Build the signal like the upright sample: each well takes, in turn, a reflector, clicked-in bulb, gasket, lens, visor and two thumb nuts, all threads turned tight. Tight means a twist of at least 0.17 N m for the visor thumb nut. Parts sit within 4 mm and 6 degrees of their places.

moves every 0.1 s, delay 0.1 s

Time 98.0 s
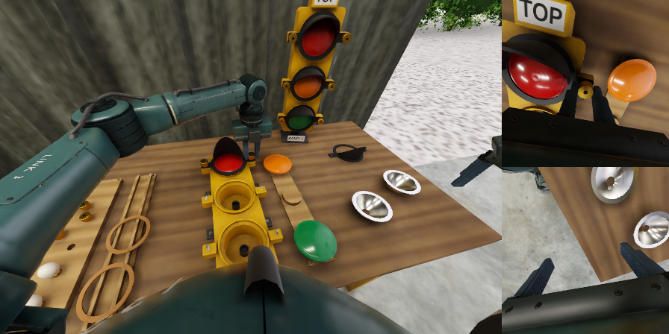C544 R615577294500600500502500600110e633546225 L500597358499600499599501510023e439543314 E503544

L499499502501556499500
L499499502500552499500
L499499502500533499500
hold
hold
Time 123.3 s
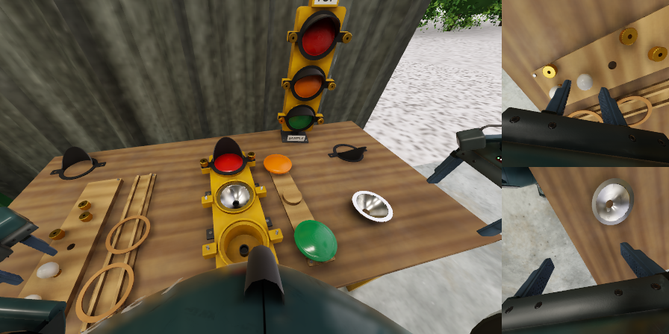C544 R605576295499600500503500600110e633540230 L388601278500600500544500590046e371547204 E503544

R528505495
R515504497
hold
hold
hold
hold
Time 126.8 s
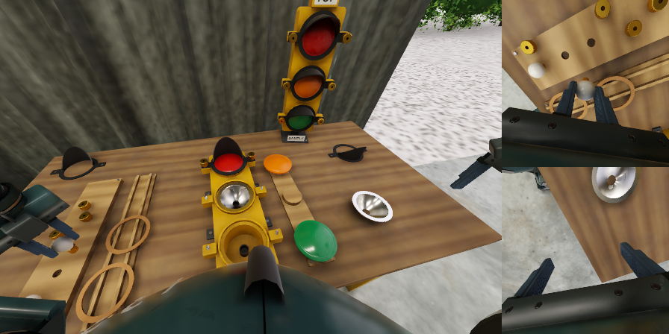C544 R615578293500600500503500600110e633545224 L402594287500600500544500590029e365545222 E503544

L542488525500500500500
L543488525
L544489524
L545490523
L546491522e521489558
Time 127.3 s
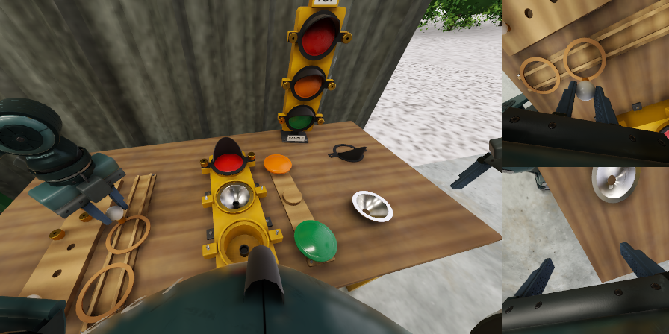C544 R615578293500600500503500600110e633545224 L426588301500600500544500590029e366541256 E503544

L546492521500500500500e526487555
L547493520e531487552
L547494519e534488547
L549495519
L549497517
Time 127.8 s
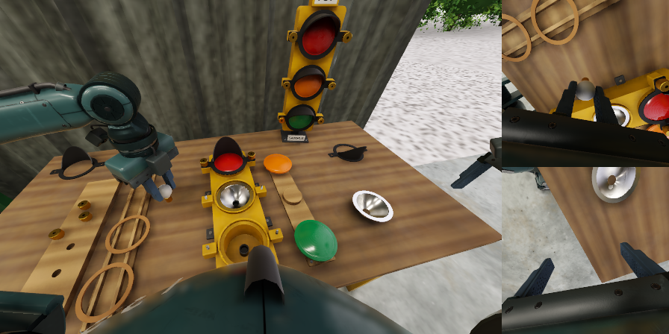C544 R615577293500600500503500600110e633545224 L452583312500600500543500590029e382534285 E503544

L549500515
L550502515
L549507514
L545512512
L532518508e530505515
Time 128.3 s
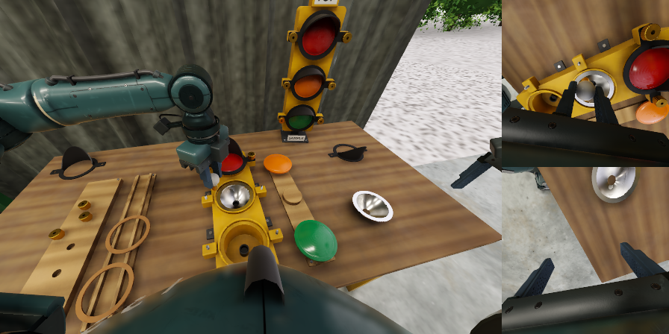C544 R615577293500600500503500600110e633545224 L479584320500600500543500590029e405532305 E503544

L517519504e515505507
L506513501
hold
hold
hold
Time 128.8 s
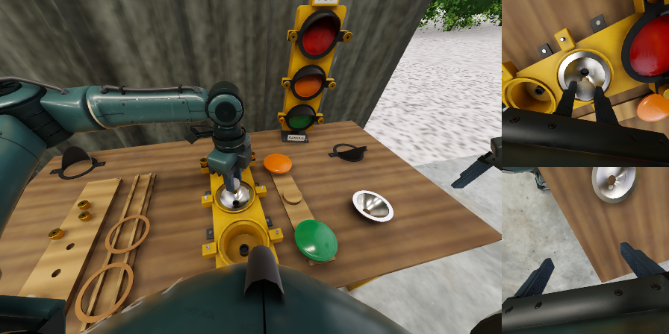C544 R615577293500600500503500600110e633545224 L489591322500600500544500590029e414534309 E503544

L499508500500500500490
L499515500
L499519499
L500518499
L500519500
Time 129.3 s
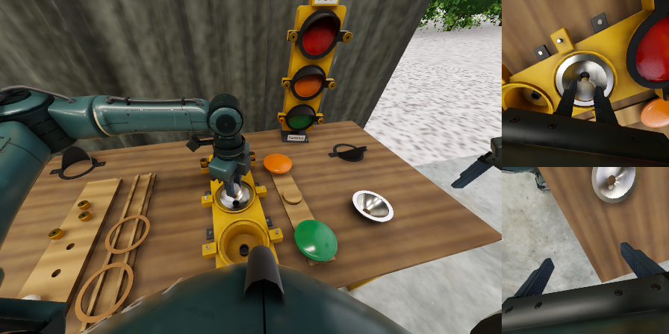C544 R615577293500600500503500600110e633545224 L488597322500600500544500590028e414537309 E503544

L500520500
L500517500
L500515500
L500512500
L499510501
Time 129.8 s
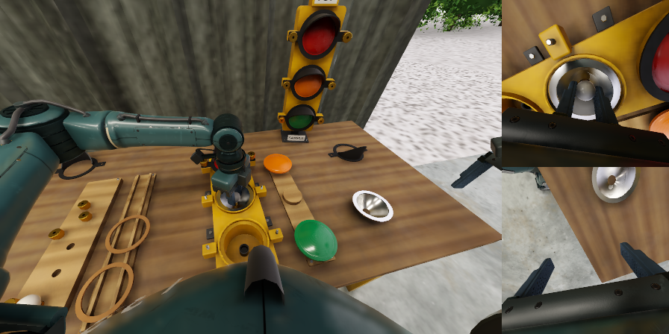C544 R615577293500600500503500600110e633545225 L488606322500600500544500590028e414542309 E503544

L499512501
L499515501
L499515501
hold
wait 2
L499509501
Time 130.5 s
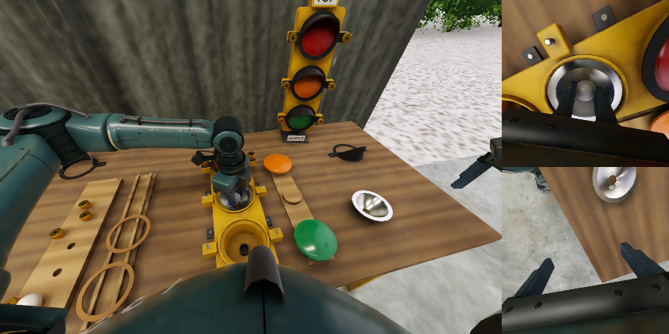C544 R615577293500600500503500600110e633545225 L488607322501600500544499590028e414543310 E503544

L499504501
L499500501
L499498501
L499497501
Le502494500
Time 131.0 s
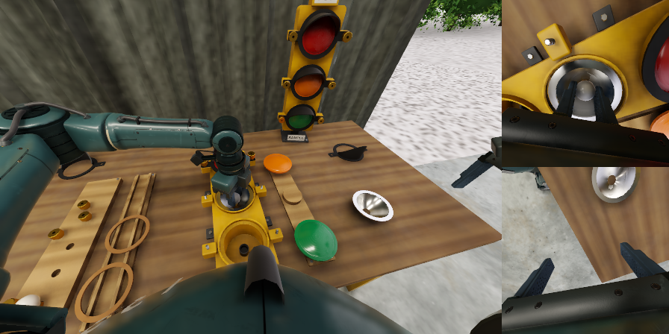C544 R615577293500600500503500600110e633545224 L488606322501600500544499590028e414543309 E503544

hold
hold
L499497501499500501510
L499497501500500501508
hold
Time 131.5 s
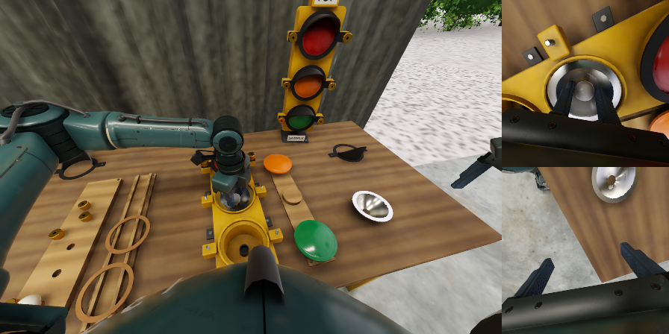C544 R615577293500600500503500600110e633545224 L488606322500600500544500590038e414542309 E503544

hold
L500498500499500500500
L500486500
L498473500
L486468500500503500500
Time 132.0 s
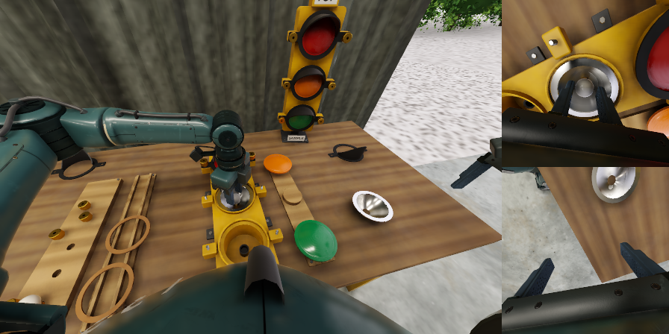C544 R615577293500600500503500600110e633545224 L488602322500600500544500590036e414541309 E503544

L471471499500506500540
L459481498500508500540
L454492496500509500540
L452500494500510500540e458500471
L451504492500511500540
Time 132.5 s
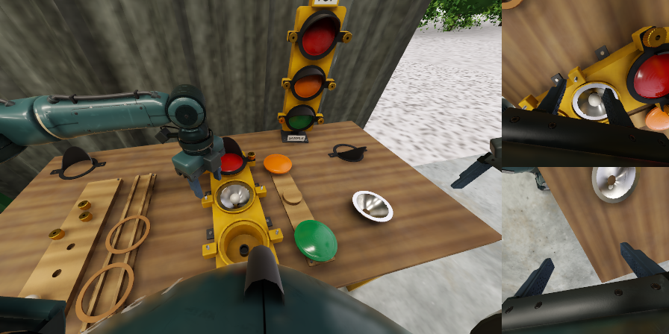C544 R615577293500600500503500600110e633545224 L469591321500600500555500583065e399536301 E503544

L453506489500510500540
L453508487500510500500
L454509485500510501500
L455511483500510501500
L456512481500510500500
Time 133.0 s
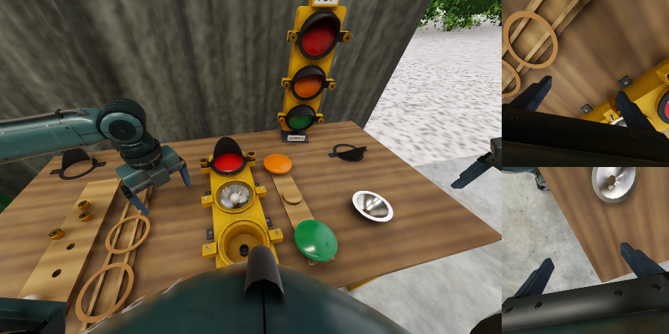C544 R615577293500600500503500600110e633545224 L443595314500600501570500571109e378539281 E503544

L458514479499510500500
L460516477500509501500
L464516477500508500500
L473515483500507500500
L483514489
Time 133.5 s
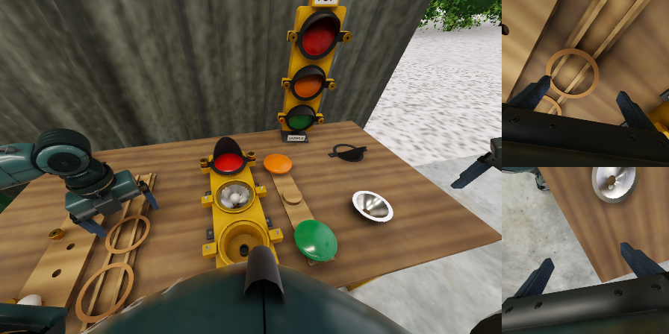C544 R615577293500600500503500600110e633545224 L421603303500600500581500559109e366543255 E503544

L492508495500502500500
hold
L500500500
hold
L500501500
L500507498
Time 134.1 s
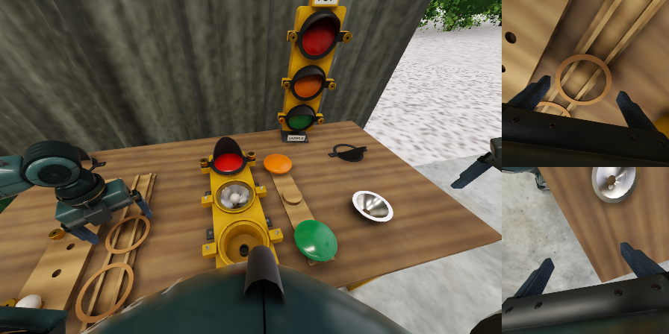C544 R615577293500600500503500600110e633545224 L418606301500600500583500556109e365543248 E503544

L499513497499500501500
L499516497
L500515499
L500510500
hold
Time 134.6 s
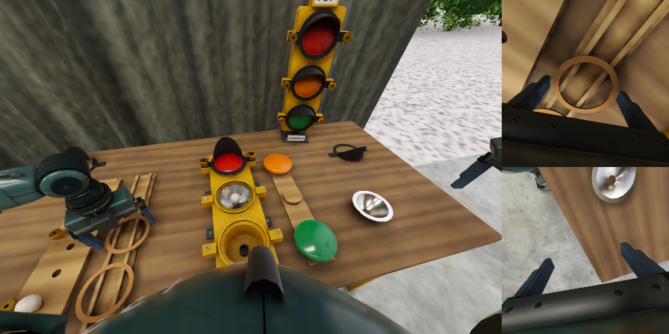C544 R615577293500600500503500600110e633545224 L418613300499600499583501556109e365544249 E503544

hold
L500499500501500500497
hold
L500500500500500500497
hold
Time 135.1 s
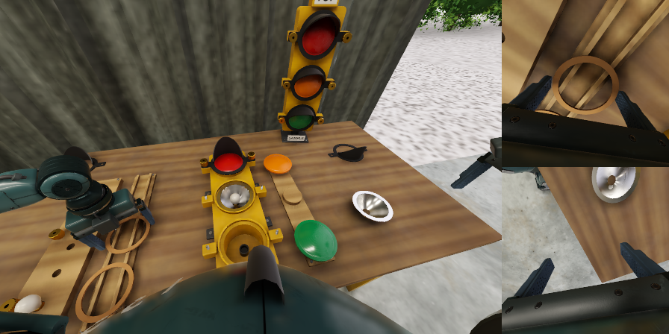C544 R615577293500600500503500600110e633545224 L418613300499600500583500556104e365544249 E503544

L500500500500500500497
hold
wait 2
L501489501500499500500
L505476502500497500500
L517467505500489500500
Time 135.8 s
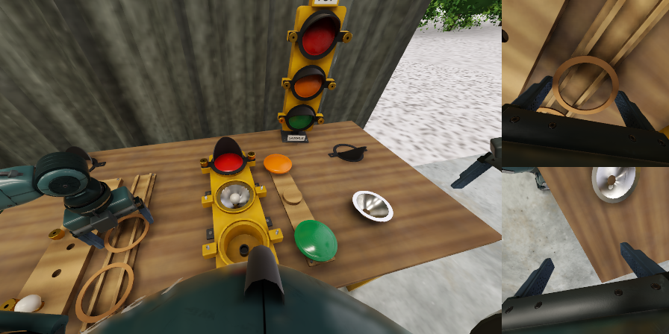C544 R615577293500600500503500600110e633545224 L419610300499600500582500557103e365544249 E503544

L530465509499481500500
Re501500500 L541469513499474500500e513490549
L547477515500470500500
L550484516500467501500
L551489516500466500500
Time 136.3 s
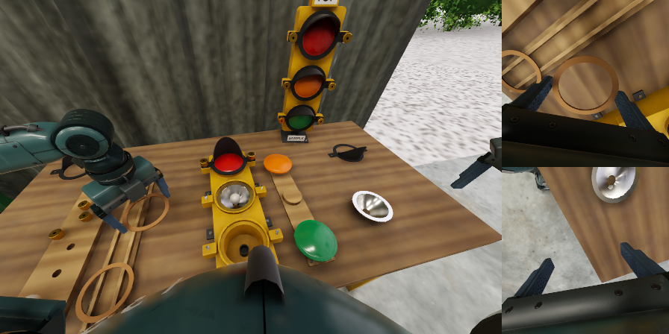C544 R615577293500600500503500600110e633545224 L438594306499600500551500586103e370540268 E503544

L552492517500466500500
L552495517500465500500e541489548
L553498517500465500500
L553500517500465500500
L553503517501465500500
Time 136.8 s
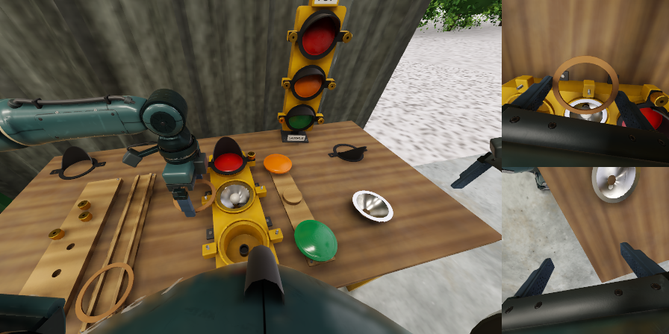C544 R615577293500600500503500600110e633545224 L467591315499600499489500599103e392535296 E503544

L550506516501467500500
L539509513501474500500
L526510509500482499500
L512507504500491499500
L503503501
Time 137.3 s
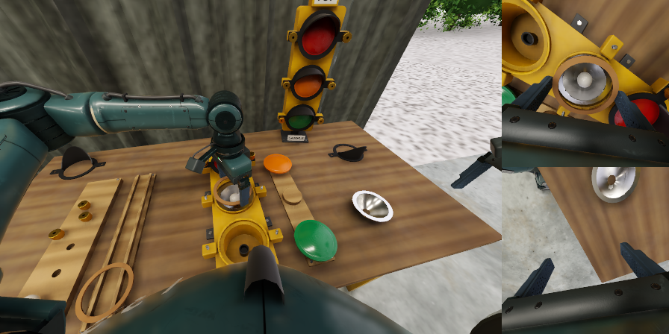C544 R615577293500600500503500600110e633545224 L488595321499600499444500583103e413536309 E503544

hold
L500500500
L500501500
L500504500
L499508500
L499510500
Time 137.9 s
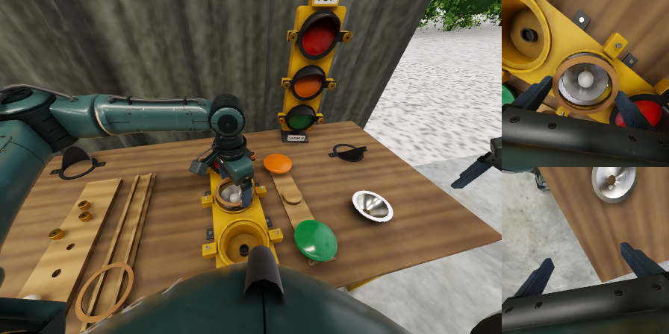C544 R615577293500600500503500600110e633545224 L488596322499600500444500583103e414537309 E503544

L500511500
L500507500
L500503500500500500507
hold
hold
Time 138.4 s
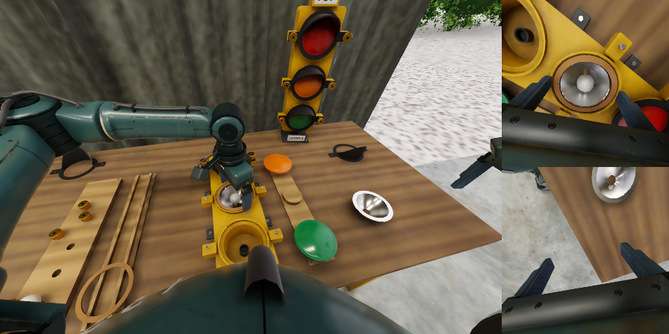C544 R615577293500600500503500600110e633545224 L488600322499600500444500583110e414539309 E503544

hold
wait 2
R492502507500502500500 L500490501e499490499
R482504515500504500500 L497479500e498486498
R470507524500506500500 L482473497e481486491
R462509530500508500500 L464473494
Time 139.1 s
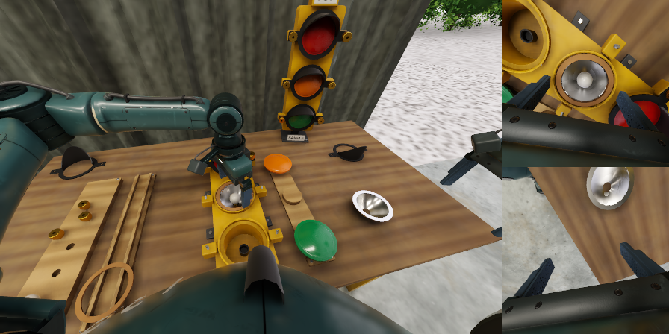C544 R610579298500600500507500600110e633543228 L487594321499600500444500583110e414536309 E503544

R458510532500509500500e494469540 L453478493
R457510533500510501500e489468544 L449482492500500500500
R457510534501510501500e484471547 L447485492
R457511533501510500500 L446487491
R456511534501510500500 L446488492500500500500
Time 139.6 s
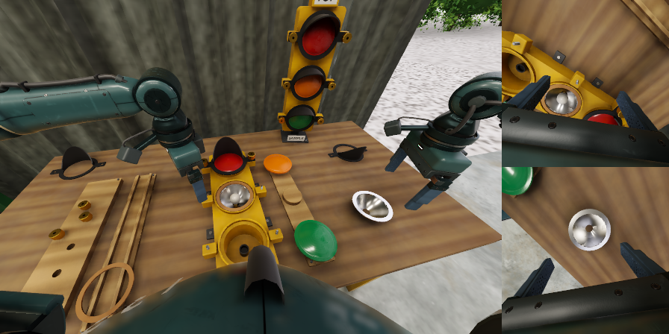C544 R588584316500600499524501597110e629527250 L460583318500600500444500583110e392532295 E503544

R457511533500509501500 L447489492
R457511534500509501500 L447490492
R457511534501510500500e466492544 L447491492
R457511534501510500500e463494541 L446492492500500500500
R457511534501509500500 L445492492
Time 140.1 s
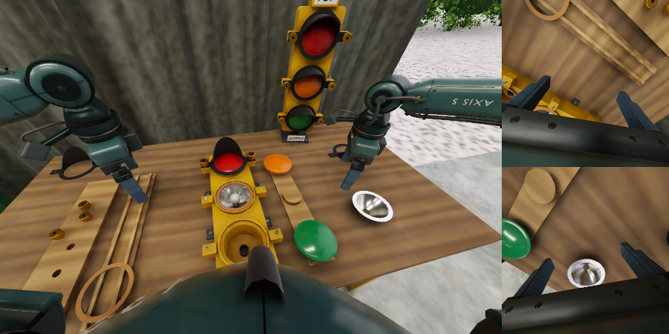C544 R565590334500600499541501591110e614520276 L431578314500600500444500583110e372535272 E503544

R457512534501509500500 L445493492
R457512533501509501500 L446494493
R458512533501509501500 L447496493
R457513534501509500500 L448497492500500500500
R458514533500509500500 L458502494
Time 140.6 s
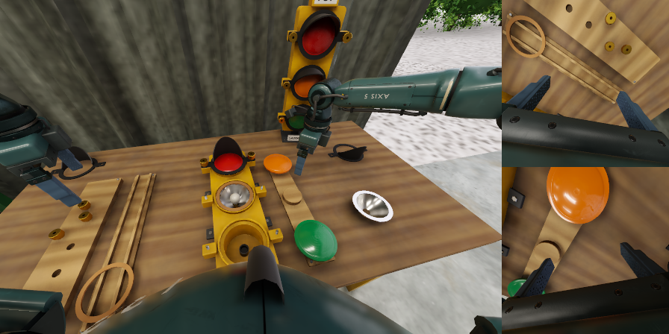C544 R542597352500600499556501583110e591523296 L401574310500600500444500583110e365540249 E503544

R461515531500509500500 L472505496
R470515525501507500500 L486504498
R480513517501505500500
R491507509
hold
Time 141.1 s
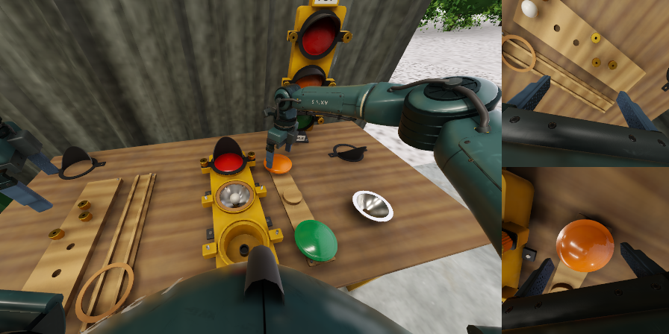C544 R525604365500600499566501575110e568533306 L390575308500600500444500583110e364542240 E503544

hold
hold
hold
R501503499
R502506498501500500500
R502509499
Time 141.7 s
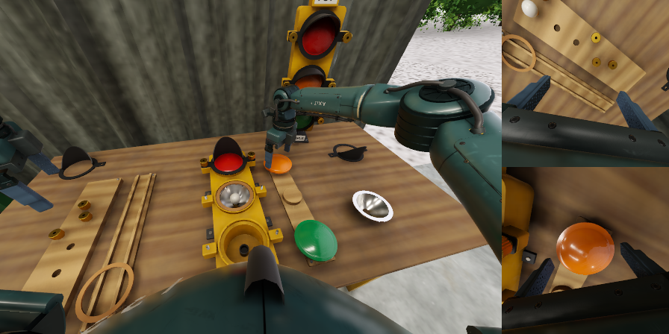C544 R525604365500600500566500575110e567533306 L391575308500600500444500583110e364542241 E503544

R501510500
R500510500
R500509500
R500505500
R500502500
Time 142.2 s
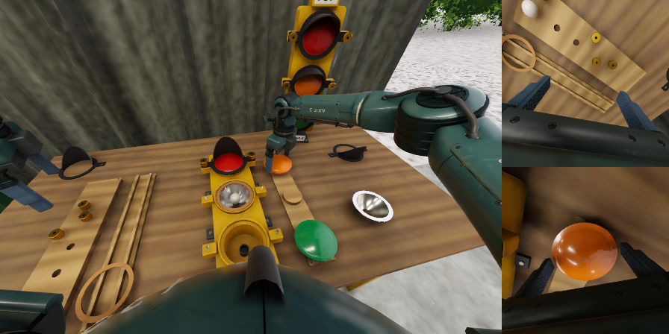C544 R526609365500600500566500575110e568536306 L391575308500600500444500583110e364542241 E503544

hold
R500500500500500500496
hold
R500500500500500500496
hold
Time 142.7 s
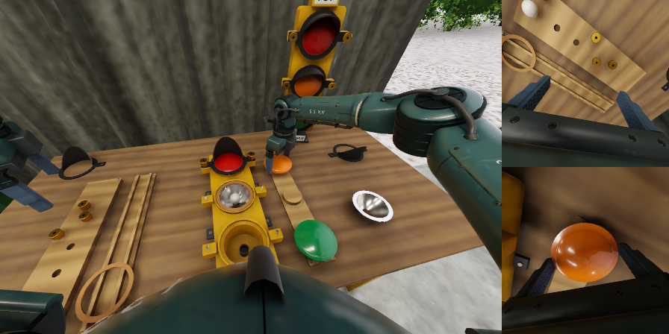C544 R526610365500600500566500575103e568536306 L391575308500600500444500583110e364542241 E503544

R500500500500500500496
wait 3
R500488498
R499475495e505481497
R497465483e512471494
R495463469
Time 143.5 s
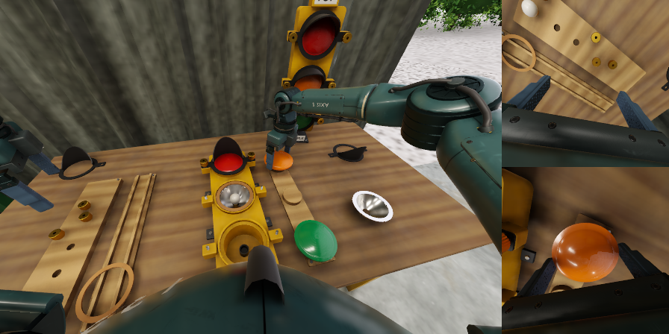C544 R525603363500600501566500575103e569533305 L391576308500600500444500583110e364542241 E503544

R490468458
R484475452
R477484451
R470489453
R463494457
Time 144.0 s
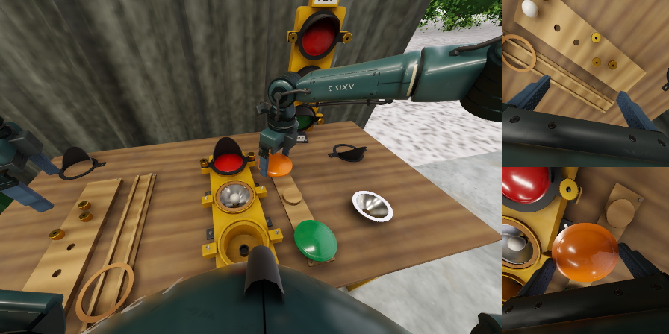C544 R517590340500600501566499575103e577517300 L391576308500600500444500583110e364542241 E503544

R457498462499500500500e473489502
R453503469e464493504
R453507476
R462510483
R474511491
